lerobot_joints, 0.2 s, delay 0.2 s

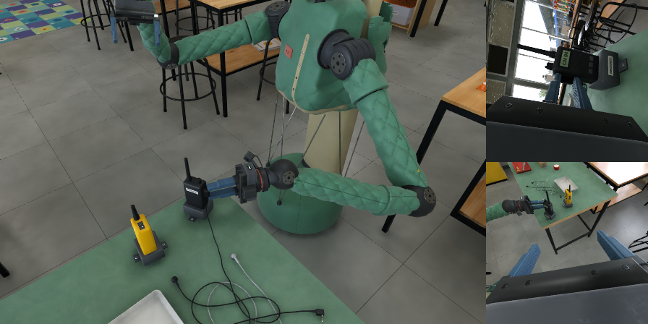R joints 73 17 -33 101 -100 89 -16, 789 54 362, 26 76 -60, 97 -17 19, 110. L joints 0 55 7 123 -150 27 -60, 757 490 92, 98 -18 -1, -1 -1 -100, 24. Torso joints 523. Camera 966 1068 741, -35 -66 -67, -88 47 -1
{"right_j1.pos": 73.3, "right_j2.pos": 17.4, "right_j3.pos": -33.2, "right_j4.pos": 100.8, "right_j5.pos": -100.4, "right_j6.pos": 88.9, "right_j7.pos": -15.8, "right_grip.pos": 100, "left_j1.pos": 0.1, "left_j2.pos": 55.2, "left_j3.pos": 7.2, "left_j4.pos": 122.7, "left_j5.pos": -149.8, "left_j6.pos": 27.1, "left_j7.pos": -60.3, "left_grip.pos": 21, "t1.pos": 522.8}

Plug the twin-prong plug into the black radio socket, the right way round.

{"right_j1.pos": 73.4, "right_j2.pos": 17.3, "right_j3.pos": -33.3, "right_j4.pos": 100.9, "right_j5.pos": -100.5, "right_j6.pos": 88.9, "right_j7.pos": -15.7, "right_grip.pos": 100, "left_j1.pos": -0.3, "left_j2.pos": 55.3, "left_j3.pos": 7.6, "left_j4.pos": 122.7, "left_j5.pos": -149.5, "left_j6.pos": 26.8, "left_j7.pos": -60.3, "left_grip.pos": 41, "t1.pos": 522.7}
